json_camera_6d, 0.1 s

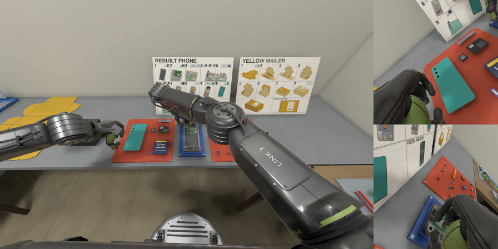R -2 4 639, 2 73 69, 100 -3 0, 9, tips 17 30 107, 18 64 108, 7 43 74, -10 40 66, -22 39 59. L -278 70 521, 0 69 73, 2 73 -69, 13, tips 17 -27 107, 17 -67 108, 6 -43 74, -10 -40 66, -21 -39 60. Base. Camera 489, 0 -69 -73
{"right": {"position": [-0.002, 0.004, 0.639], "rotation": [-0.020, -0.685, 0.728, 1.000, -0.028, 0.000], "gripper": 0.009, "thumb": [0.017, 0.030, 0.107], "index": [0.018, 0.064, 0.108], "middle": [0.007, 0.043, 0.074], "ring": [-0.010, 0.040, 0.066], "little": [-0.022, 0.039, 0.059]}, "left": {"position": [-0.278, 0.070, 0.521], "rotation": [1.000, -0.012, 0.011, 0.016, 0.726, -0.687], "gripper": 0.013, "thumb": [0.017, -0.027, 0.107], "index": [0.017, -0.067, 0.108], "middle": [0.006, -0.043, 0.074], "ring": [-0.010, -0.040, 0.066], "little": [-0.021, -0.039, 0.060]}, "base": [0.000, 0.000, 0.000]}

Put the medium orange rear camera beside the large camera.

{"right": {"position": [0.019, 0.010, 0.626], "rotation": [-0.019, -0.685, 0.728, 1.000, -0.028, 0.000], "gripper": 0.011, "thumb": [0.017, 0.029, 0.106], "index": [0.017, 0.065, 0.108], "middle": [0.007, 0.043, 0.075], "ring": [-0.010, 0.040, 0.066], "little": [-0.022, 0.039, 0.059]}, "left": {"position": [-0.278, 0.070, 0.521], "rotation": [1.000, -0.011, 0.012, 0.016, 0.726, -0.687], "gripper": 0.014, "thumb": [0.017, -0.027, 0.107], "index": [0.018, -0.067, 0.108], "middle": [0.006, -0.043, 0.074], "ring": [-0.010, -0.040, 0.066], "little": [-0.021, -0.039, 0.060]}, "base": [0.000, 0.000, 0.000]}
